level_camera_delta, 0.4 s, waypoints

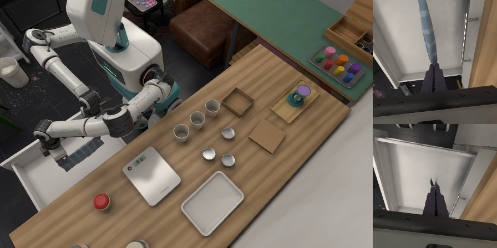R -413 1026 443, -19 97 -18, 68 0 -73, 2. L -552 1026 312, -19 97 -18, 68 0 -73, 2. Base. Camera 1932, 1 90 45, 100 -1 0

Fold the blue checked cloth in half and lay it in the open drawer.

R496599497500500500499 L495599497500500500498 B500500500
